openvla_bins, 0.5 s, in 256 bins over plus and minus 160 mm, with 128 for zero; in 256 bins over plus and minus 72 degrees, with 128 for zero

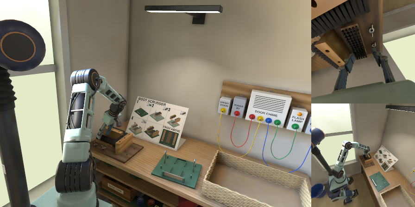R -337 198 1259, -45 76 48, -50 23 -83, 65. Base. Camera 1481, 8 -95 -32

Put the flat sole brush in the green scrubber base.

133 136 135 128 126 127 121 128 128 128
